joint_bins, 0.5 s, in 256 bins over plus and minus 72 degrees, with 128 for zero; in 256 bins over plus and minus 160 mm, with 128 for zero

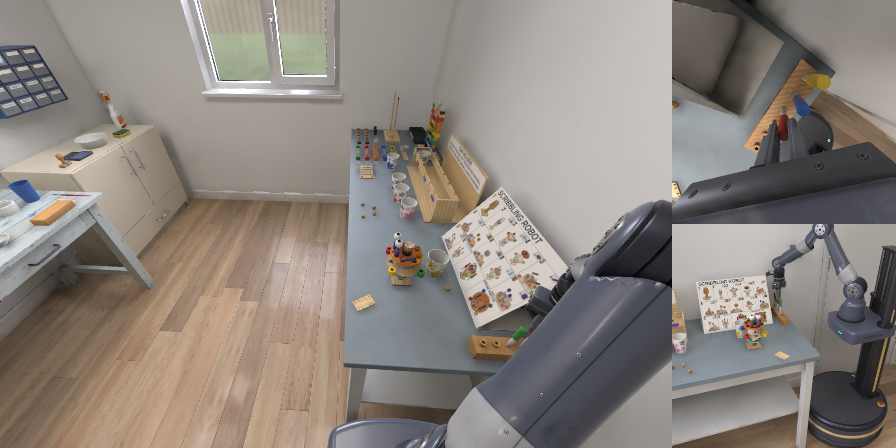R joints 48 41 85 -1 53 -7, 374 -352 893, -1 -1 -100, -65 -76 1, 14. Torso joints 493. Base. Camera 26 156 1528, 76 3 -65, 5 -100 0

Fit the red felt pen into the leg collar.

127 116 121 128 147 128 0 128 128 128 128
